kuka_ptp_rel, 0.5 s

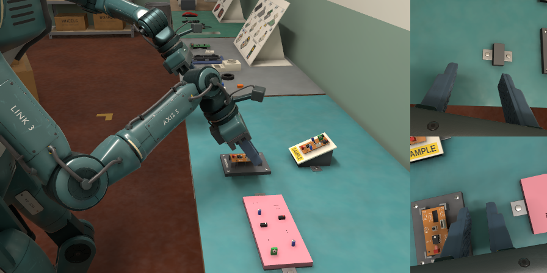R joints 25 8 -32 93 -1 -84 -141, 555 -121 70, 56 -7 -83, -13 -99 0, 20. L joints 63 53 -82 116 -140 61 56, 502 170 133, 57 -17 -81, -28 -96 1, 50. Torso joints 451. Base. Camera 279 -791 494, 21 86 -46, 97 -23 1

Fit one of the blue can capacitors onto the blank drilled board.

R: PTP_REL {A1 -7.61, A2 11.59, A3 8.21, A4 8.35, A5 8.49, A6 3.18, A7 -5.46}
L: PTP_REL {A1 -0.06, A2 0.00, A3 -0.03, A4 -0.06, A5 -0.05, A6 -0.08, A7 0.00}
